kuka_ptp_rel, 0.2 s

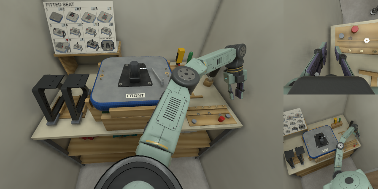R joints 23 96 94 41 55 84 -59, 638 -561 849, -37 -32 -87, 1 94 -35, 25. Torso joints 599. Base. Head -4 47. Camera 236 -6 1328, 68 -5 -73, -7 -100 0

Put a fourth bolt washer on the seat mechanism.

PTP_REL {A1 0.15, A2 0.76, A3 -0.59, A4 0.28, A5 -0.40, A6 2.45, A7 2.65}
GRIP(59.8)
